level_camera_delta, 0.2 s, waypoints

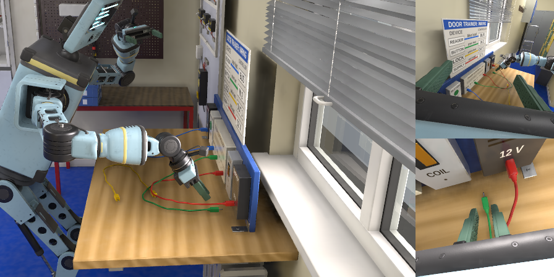R 20 702 1392, 59 81 5, 10 -1 -100, 24. L -238 320 2039, 57 7 -82, -82 15 -56, 110. Base. Camera 764, 1 35 94, 100 -4 0

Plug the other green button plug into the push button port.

R520523502500500501500 L501500500 B500500500
